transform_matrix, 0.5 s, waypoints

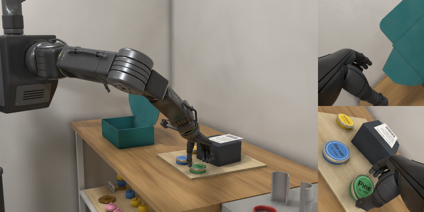R 445 -446 45, 0 0 -100, 100 -4 0, 59, tips 13 4 105, 17 75 106, 3 75 106, -11 74 102, -23 75 91. L 639 228 221, 47 -31 -83, -69 46 -56, 72, tips 13 3 105, 18 -82 105, 3 -82 105, -10 -82 102, -23 -81 89. Base. Camera -516 -1253 464, 69 70 -18, 72 -70 -1
right matrix: 0.036 0.999 -0.003 0.445 0.999 -0.036 0.000 -0.446 0.000 -0.003 -1.000 0.045; gripper: 0.059; thumb: 0.013 0.004 0.105; index: 0.017 0.075 0.106; middle: 0.003 0.075 0.106; ring: -0.011 0.074 0.102; little: -0.023 0.075 0.091
left matrix: -0.554 -0.690 0.466 0.639 -0.833 0.457 -0.312 0.228 0.002 -0.561 -0.828 0.221; gripper: 0.072; thumb: 0.013 0.003 0.105; index: 0.018 -0.082 0.105; middle: 0.003 -0.082 0.105; ring: -0.010 -0.082 0.102; little: -0.023 -0.081 0.089
base: 0.000 0.000 0.000

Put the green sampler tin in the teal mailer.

right matrix: 0.032 0.999 0.003 0.445 0.999 -0.032 0.003 -0.446 0.003 0.003 -1.000 0.025; gripper: 0.035; thumb: 0.014 0.029 0.101; index: 0.018 0.061 0.105; middle: 0.003 0.065 0.104; ring: -0.011 0.067 0.102; little: -0.023 0.068 0.092
left matrix: -0.549 -0.696 0.462 0.639 -0.836 0.457 -0.305 0.229 0.001 -0.553 -0.833 0.221; middle: 0.003 -0.081 0.105; little: -0.024 -0.083 0.089
base: 0.000 -0.001 0.001
